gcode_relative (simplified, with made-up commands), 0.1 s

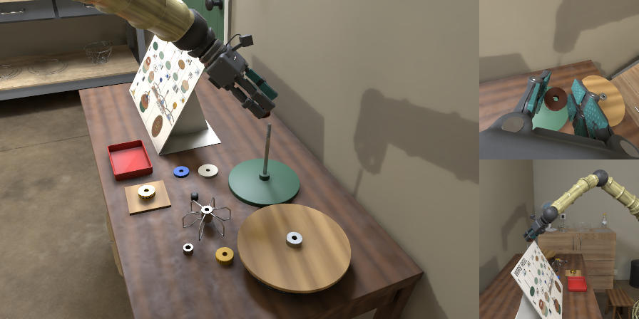R 1006 -295 245, 42 -63 -65, -84 -55 -1, 41. Camera 360 -819 697, 59 54 -60, 70 -72 4

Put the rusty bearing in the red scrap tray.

G91 G1 X-12.2 Y19.5 Z-1.1 A0.0 B-0.1 C2.6 S31.8
